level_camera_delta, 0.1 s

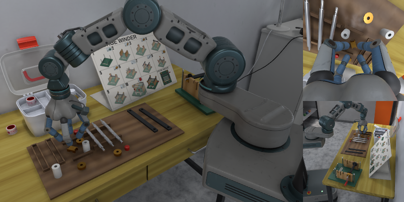R -277 548 672, 0 100 1, -97 0 -24, 39, tips 0 -29 157, 29 0 158, 0 29 158, -29 0 157. Base. Camera 624, 0 52 85, 100 0 0

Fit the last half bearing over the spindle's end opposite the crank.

R500494500500542500500t500501500i500500500m500500500r499500500 B500500500
